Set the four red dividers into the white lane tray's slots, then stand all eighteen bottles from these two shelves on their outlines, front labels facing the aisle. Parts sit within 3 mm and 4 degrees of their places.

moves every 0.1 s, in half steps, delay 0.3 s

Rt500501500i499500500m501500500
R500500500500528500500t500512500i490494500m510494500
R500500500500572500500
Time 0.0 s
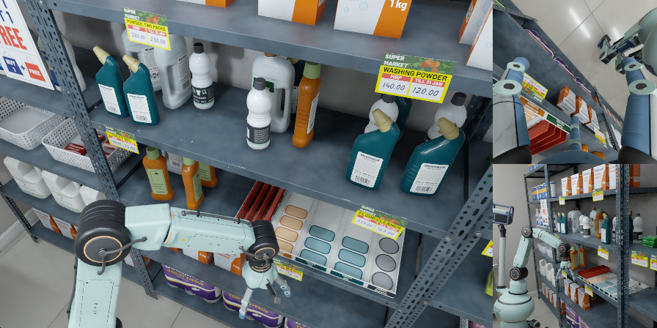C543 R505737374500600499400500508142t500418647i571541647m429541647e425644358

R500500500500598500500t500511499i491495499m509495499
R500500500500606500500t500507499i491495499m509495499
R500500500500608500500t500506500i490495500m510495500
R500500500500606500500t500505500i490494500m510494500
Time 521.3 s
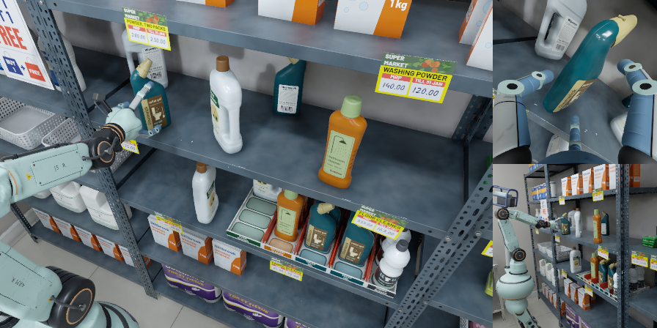C543 R421642465519514597598495481116t500455647i567539646m434538647e381603328

R518506498498470502500
R524508499496466500500
R532508498496464500500
R539506496498462500500
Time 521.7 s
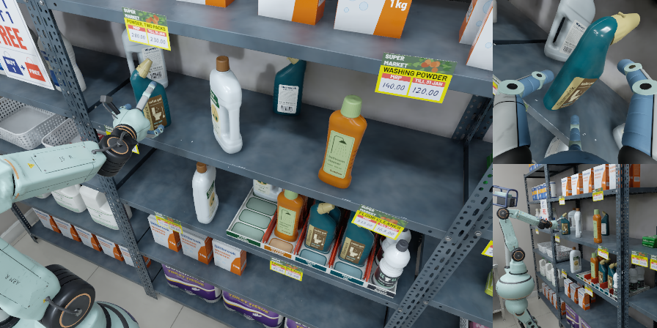C543 R423642465503516599600496497116t500455647i567539646m434538647e377602333

R547502489500462500500
R552498482500462500500
R550496481496466500500
R544494485492470499500
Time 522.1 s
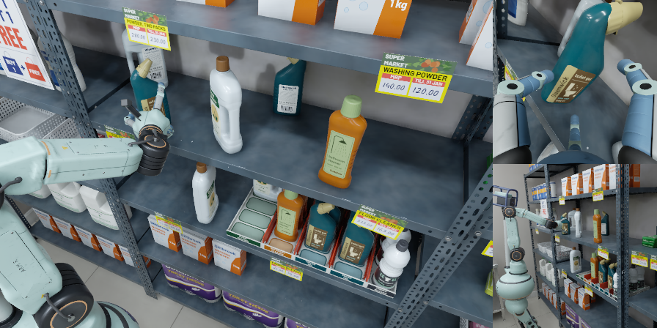C543 R430644463477519595597497525116t500455647i567539646m434538647e383600348

R528494497490480499500
R515496510490490499500
R505496509494496499500
hold
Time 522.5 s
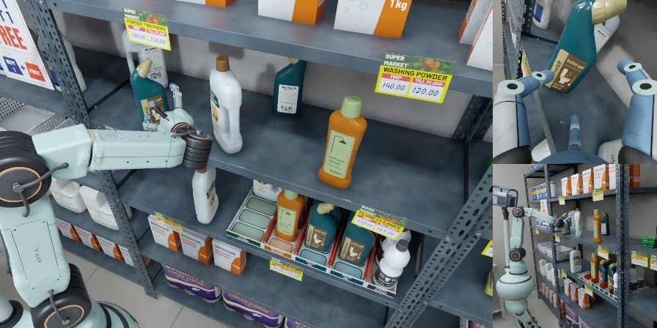C543 R440643459455524586588498547116t500455647i567539646m434538647e398601361

R500500500
hold
Rt500483501i493496501m506497500
Rt500481500i482490503m516490503
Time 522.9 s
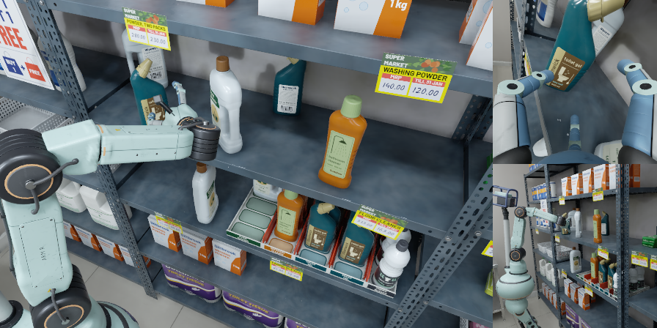C543 R441643461452527584587500550116t500455647i567539646m434538647e401602363

Rt500474496i479488504m521488504
Rt500474493i480488502m521488502
Rt500480494i480488500m521488500
Rt500487497i480488498m520488498
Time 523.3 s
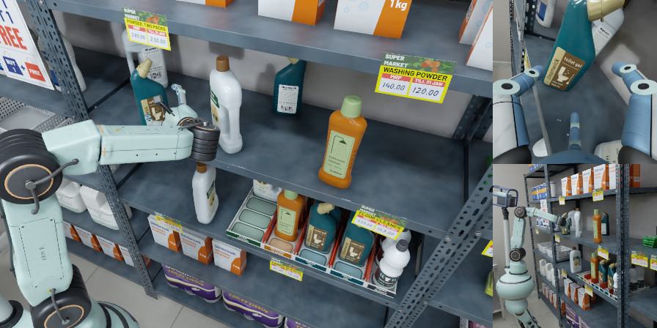C543 R441643461452527584587500549112t500440647i556533648m443533648e401602363

Rt500492499i482490498m518489498
Rt500494499i484491498m516491498
Rt500493498i489493498m512494498
Rt500492498
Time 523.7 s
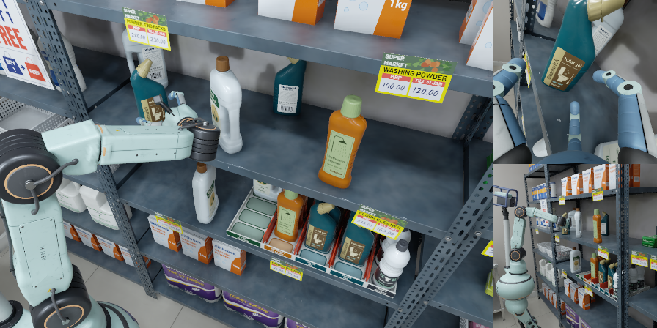C543 R441643461452527584587500549090t500416641i532519649m468519649e401602363

Rt500493498
Rt500493497i498499500
Rt500492496
Rt500492496
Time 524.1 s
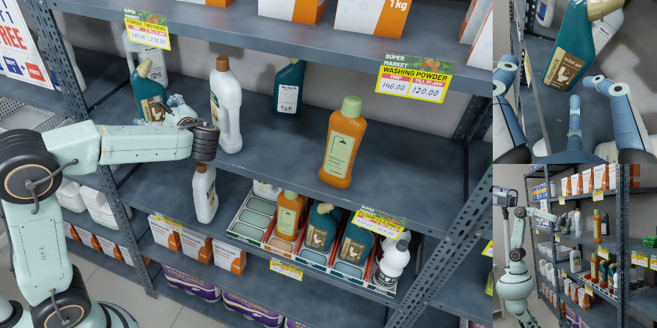C543 R441643461452527584587500549076t500408639i520511647m481512647e401602363

Rt500493496
Rt500492495
Rt500492494
R500500504t500493494
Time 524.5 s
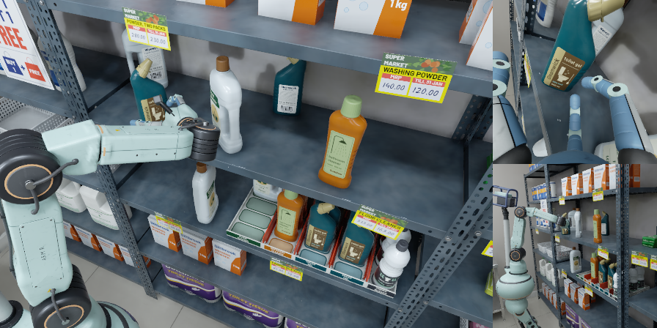C543 R441643461452527584587500549081t500397634i518510647m482511647e401602363

R500500518t500498498
R500498534500498500500t500499499
R501498550
R502500559t500499499
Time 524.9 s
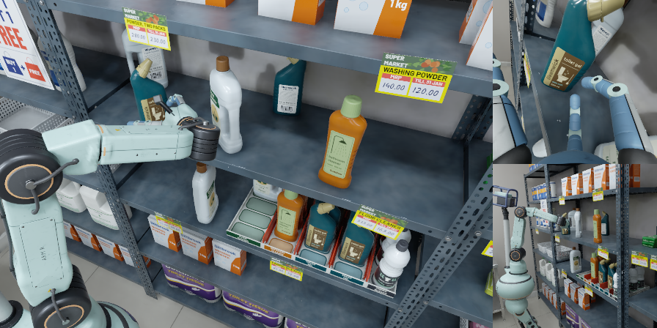C543 R441643461452527584587500549087t500388628i518510647m482511647e401602363

R496500556500500498500
R489498549
R481498544500500500500
R480500538
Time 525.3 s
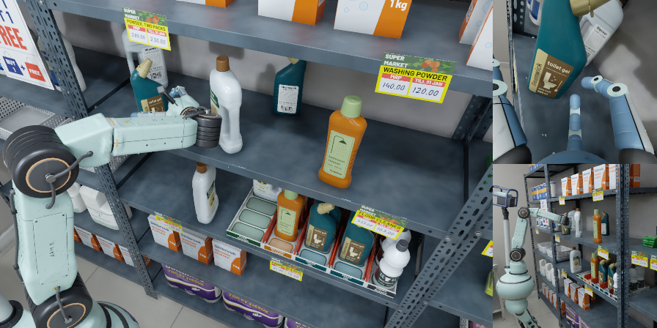C543 R441643473451527583586500550087t500387627i518510647m482511647e405604368

R480500534
R483500526
R490500515
hold
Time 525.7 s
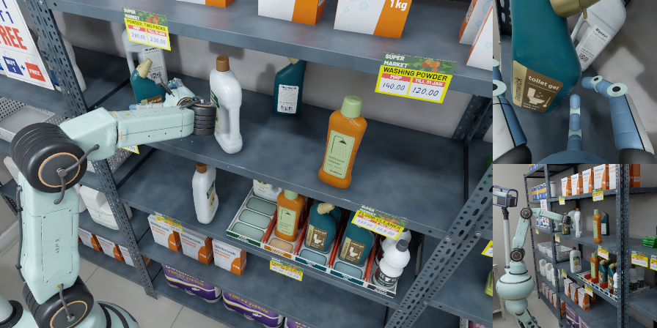C543 R437642482451528583586499551087t500387627i518510647m482511647e407605372

hold
hold
hold
Rt500517513
Rt500529519
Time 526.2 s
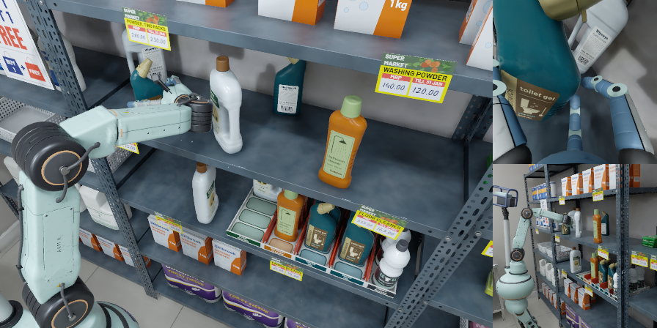C543 R436642485452527583586499551087t500387627i518510647m482511647e407605373

Rt500530518
Rt500534514
Rt500533509i500498499m500496499
Rt500532507i500493498m500490498
Rt500530505i499486496m500482496
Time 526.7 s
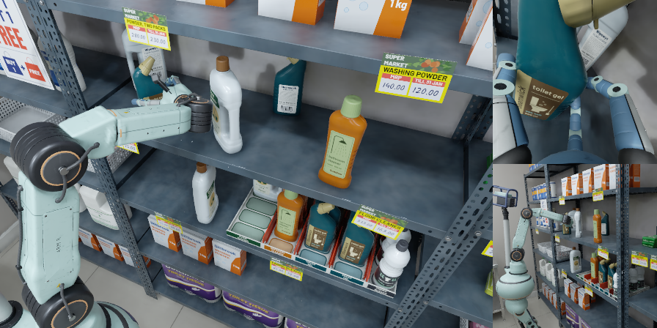C543 R435642485451527583586499551075t500407641i518512647m482513647e407605373

Rt500530503i497480494m504479495
Rt500531504i493478493m508478493
Rt500532504i490477491m510476491
hold
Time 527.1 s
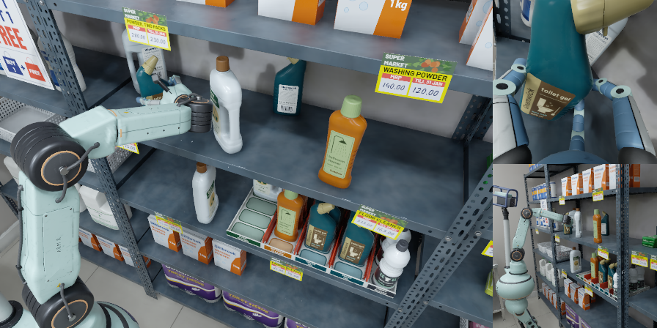C543 R435642485451527583586499551074t500420645i519519648m482520648e407605373

hold
R502498500
R502494500
R500488500
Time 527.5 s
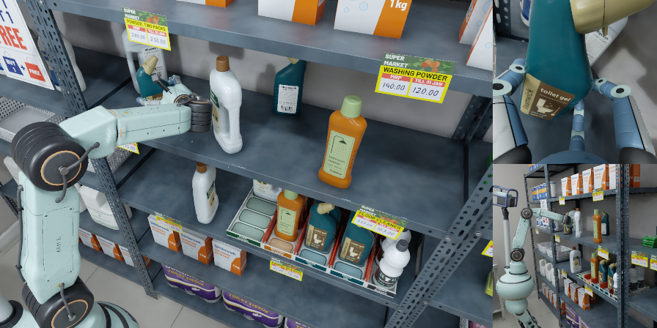C543 R435642485452527583586499551072t500420644i518518647m483519647e407605373

R500480498
R498474498
R498470498
R498478498
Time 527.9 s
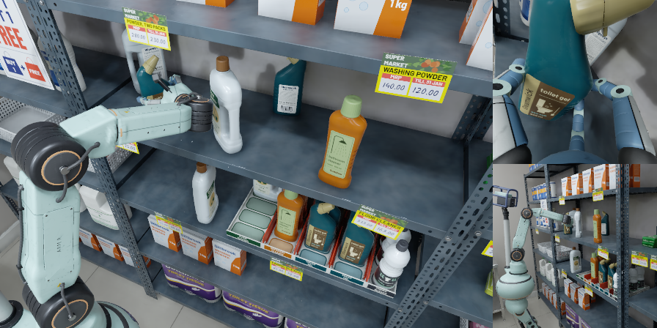C543 R436642485452527583586499550072t500420644i518518647m483519647e407605373

R500492498
hold
hold
R508502479500502500500
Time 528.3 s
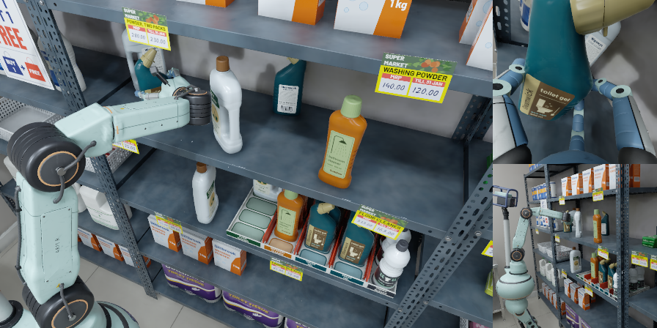C543 R435637485452527583586499551072t500419644i518518647m482519647e406605372

R517506454500506500500
R524506432500510502500
R529504421500512502500
R533500417500512500500
R537498416498512500500
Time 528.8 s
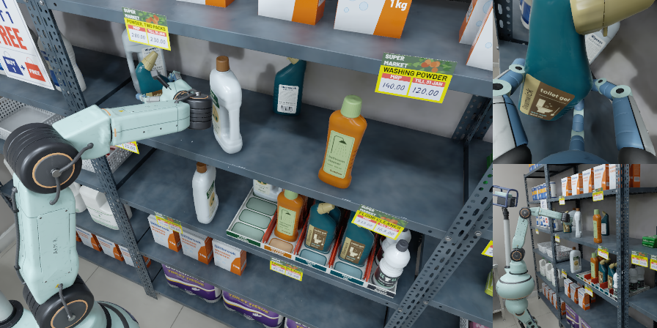C543 R437638480454527584587498549072t500419644i518518647m482519647e404604369

R537498416498512502500
R539498416500514502500
R541502418500514500500
R541506422498514500500
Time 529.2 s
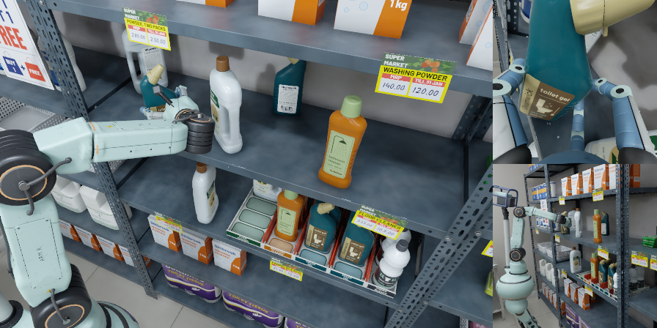C543 R445638462462527588592498540072t500419644i518518647m482519647e398601361

R542516428498514502500
R543526436498514502500
R550540447500514500500
R555550454500514500500
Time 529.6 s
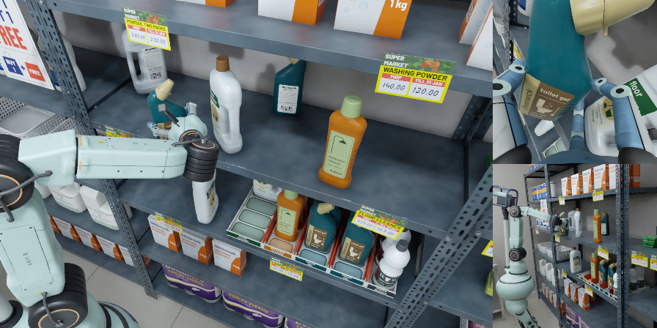C543 R454639444471527592595498530072t500419644i518518647m482519647e393601357

R561556456498514502500
R565562459498516502500
R569566459500518500500
R569566461500518500500
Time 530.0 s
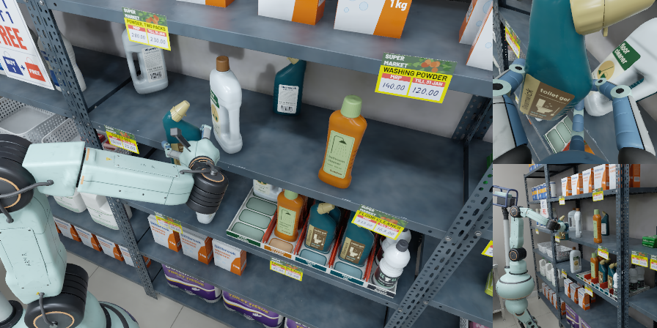C543 R464648432481527595598498520072t500419644i518518647m482519647e397601357

R569566461498516502500
R569566461498516502500
R569566461500518500500
R568566463500518500500
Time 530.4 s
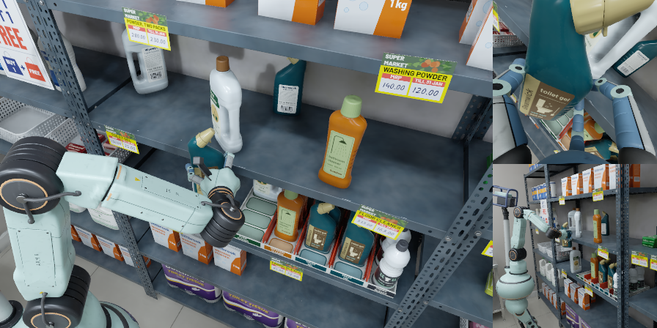C543 R480662423493527596600498508072t500419644i518518647m482519647e409603358

R569566461500518502500
R569566461500518502500
R569566461500518502500
R569566461498518500500
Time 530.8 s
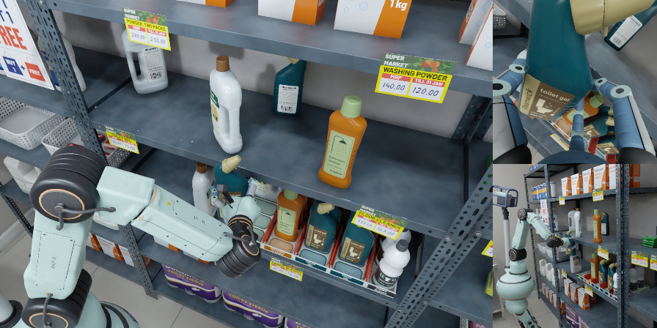C543 R495677415505527596600498495072t500419644i518518647m482519647e424608357

R569564461498518500500
R566564463500518502500
R569566461500518502500
R569564461500518500500
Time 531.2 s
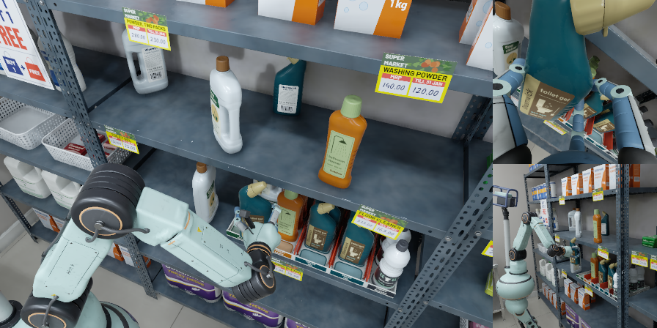C543 R511692406517527595598499482072t500419644i518518647m482519647e439615353

R569564461500518500500
R568564463500518500500
R566562465500518502500
R560556466500518502500
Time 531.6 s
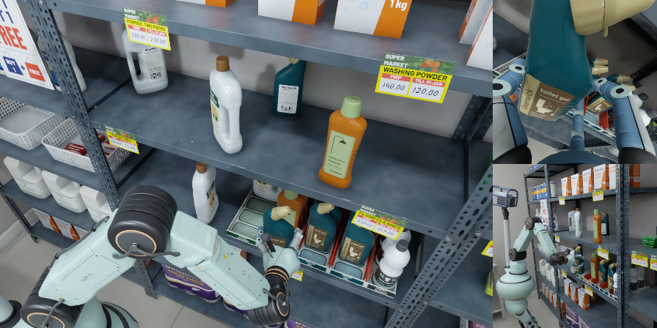C543 R527707397529527592595499470072t500419644i518518647m482519647e452626350

R547542473500514500500
R532526481500510500500
R515512492
R502502498
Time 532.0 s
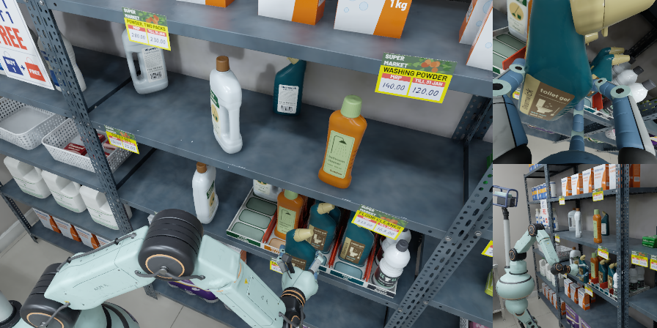C543 R542721389541527587591499458072t500419644i518518647m482519647e463638346

hold
hold
hold
hold
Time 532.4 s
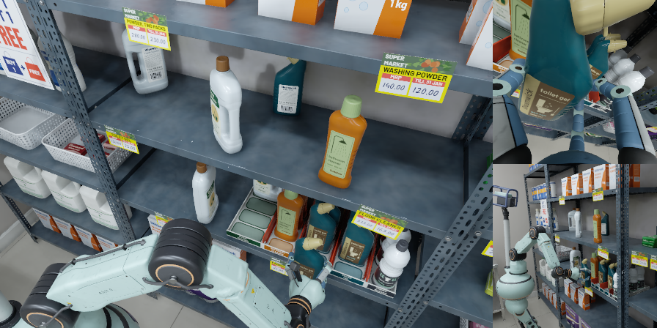C543 R547725387544527585589498454072t500419644i518518647m482519647e465642345

R498496500
hold
R500496500
hold
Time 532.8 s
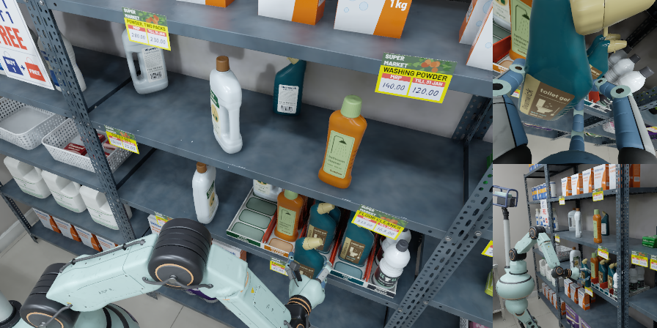C543 R547725387545527585589498454072t500419644i518518647m482519647e465641345

R498496500502500500500
hold
R500498498 B495496500
B487489500
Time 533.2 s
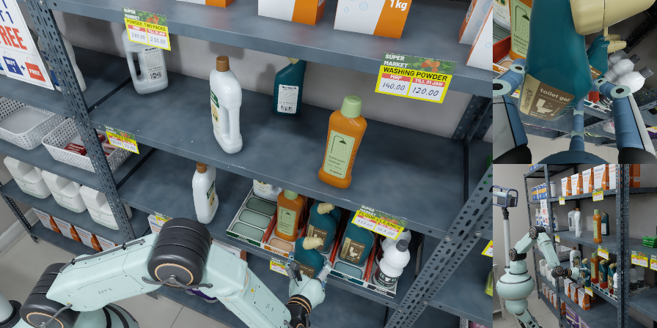C543 R547725387545527585589498454072t500419644i518518647m482519647e465641345

R501498494 B479482500
B472476499
B466472499
B462469500
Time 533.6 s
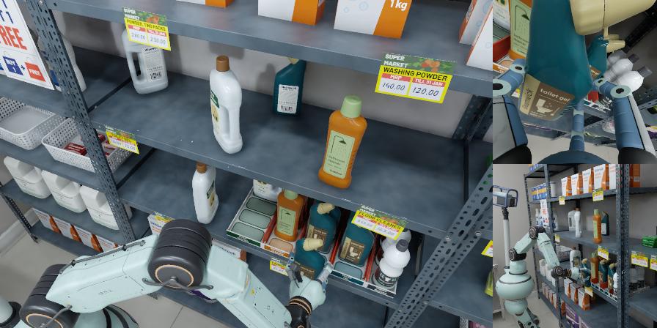C543 R547725385545527585589498454072t500419644i518518647m482519647e466641342

B462468500
B463469499
B467472499
B472476500
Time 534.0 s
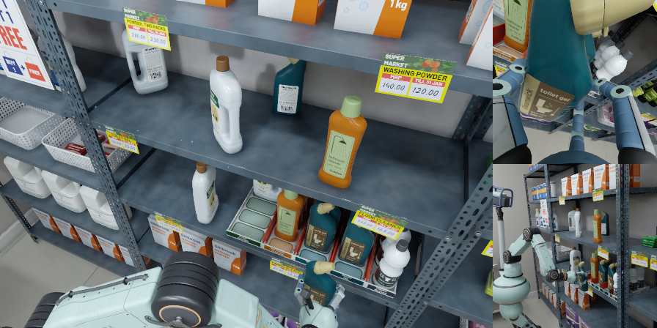C543 R553725366545527585589498454072t500419644i518518647m482519647e471641324

B479482500
B487489500
hold
hold
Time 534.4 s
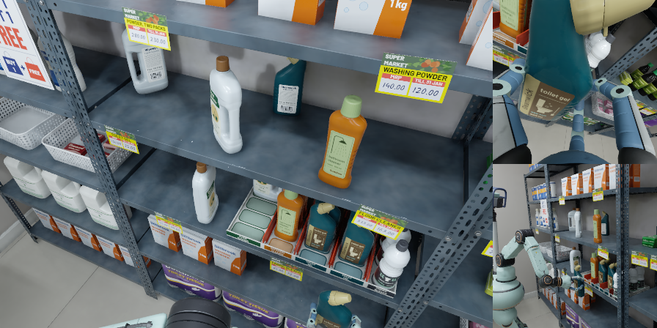C543 R558725346545527585589499454072t500419644i518518647m482519647e476641305

hold
hold
hold
hold
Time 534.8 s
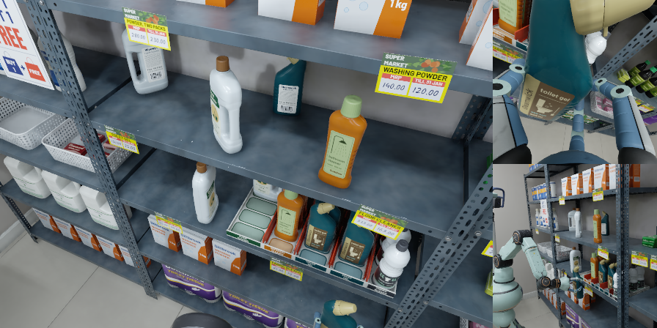C543 R559725342545527585589498454072t500419644i518518647m482519647e478641301

hold
R500498504
R510500521
R519500544
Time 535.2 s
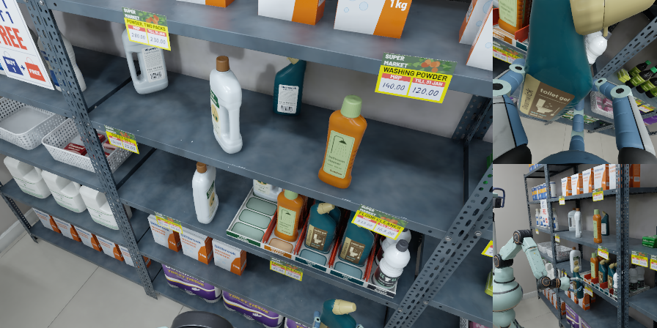C543 R559725342545527585589499454072t500419644i518518647m482519647e478641301

R531502570
R539504587
R542504593
R542502595
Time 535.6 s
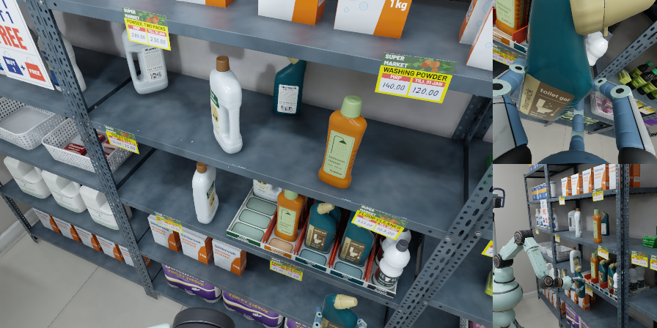C543 R562725347545527585589498454072t500419644i518518647m482519647e478643304

R542500597
R544498597500500500500
R542496591
R539494587
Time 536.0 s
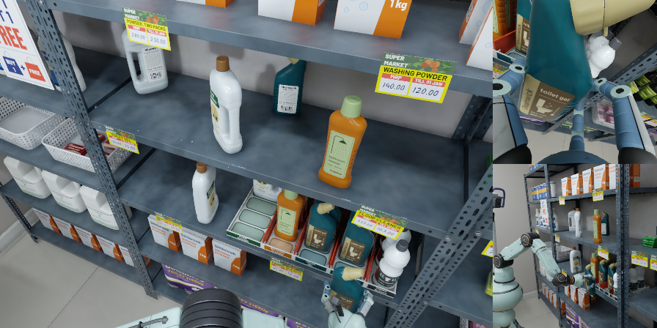C543 R571727367545527585589499454072t500419644i518518647m482519647e482649315

R534490576
R529488568
R523500549
R514512534
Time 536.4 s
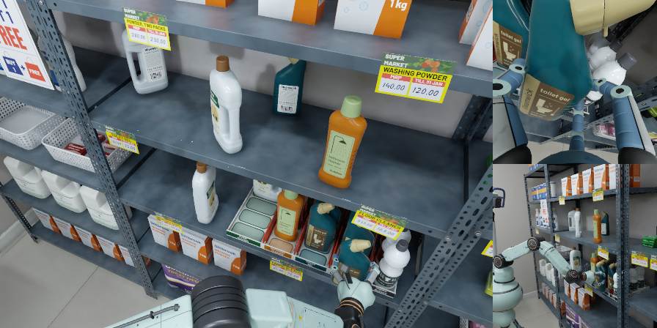C543 R581726388544527585589498454072t500419644i518518647m482519647e484657325

R508510515
hold
hold
R498496498500500502500
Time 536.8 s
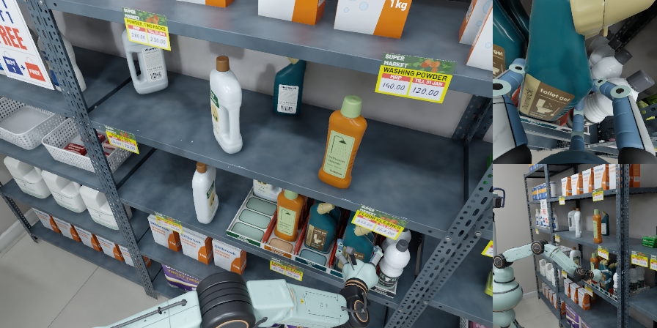C543 R586727400545527585589498454072t500419644i518518647m482519647e486665330

hold
hold
hold
R500510498
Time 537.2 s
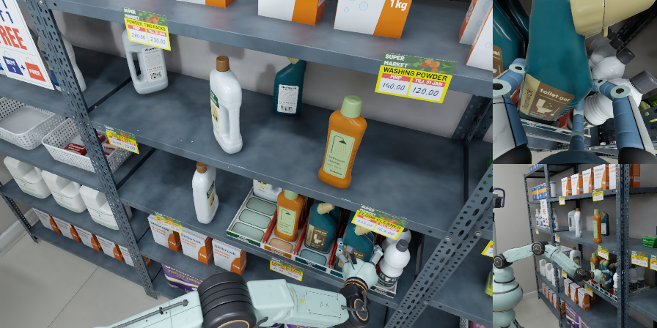C543 R586727400545527585589498454072t500419644i518518647m482519647e486666331

R500520498502498500500
R500526498
R502522500502498500500
R500522500
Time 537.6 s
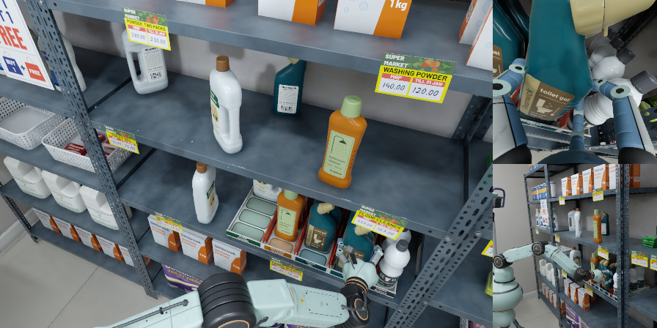C543 R586728400545527585589498454072t500419644i518518647m482519647e486666331

R500520500
R500512500
hold
hold
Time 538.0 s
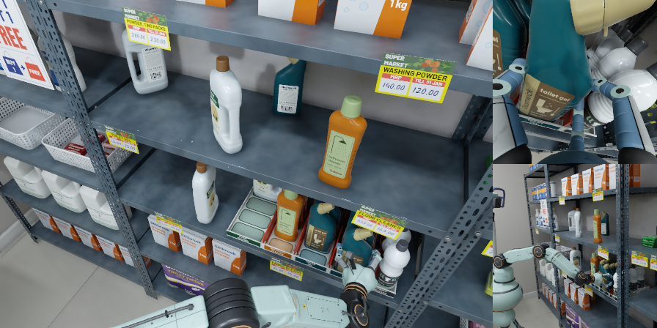C543 R587734400543527586589498455072t500419644i518518647m482519647e487672331

Rt500497501i510506500m490506500
Rt500492498i513507500m487507500
Rt500491498i513506500
Rt500487495i514506500m486507500
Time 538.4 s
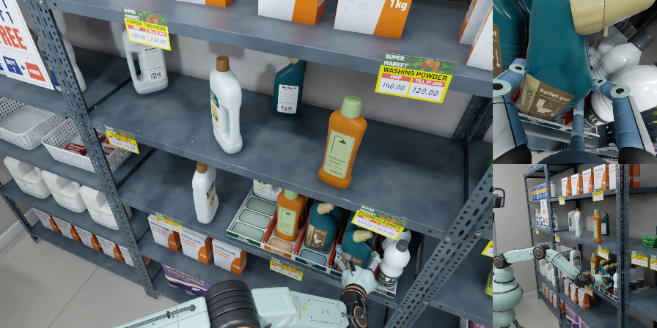C543 R587736400544527586589498455072t500419644i518518647m482519647e488673331

R500504500t500491497i510503500m490502500
R500504500t500494497i506499500m494498500
Rt500496498i503497500m497496500
Rt500498499i501497500m499496499
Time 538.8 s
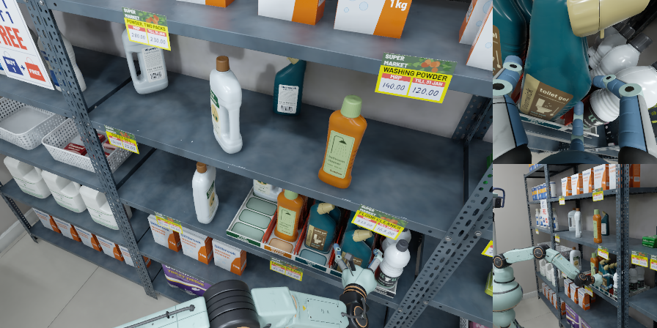C543 R587735400544526586589498455098t500409642i531525647m470526647e488673331

Rt500499500i500498500
Rt500502501i500498500
Rt500502501m500499500
Rt500502501
